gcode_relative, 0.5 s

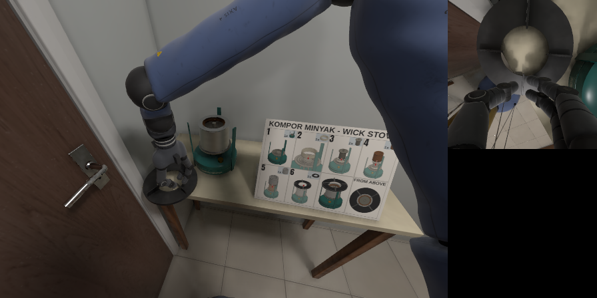R 485 233 64, -1 0 -100, 83 -55 0, 14, tips 0 -19 177, 15 17 178, -15 17 178. Base. Head 8 40. Camera 139 10 535, 76 10 -65, 13 -99 0

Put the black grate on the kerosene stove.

G91 G1 X-0.1 Y0.9 Z-25.7 A0.0 B0.0 C0.0 S14.3
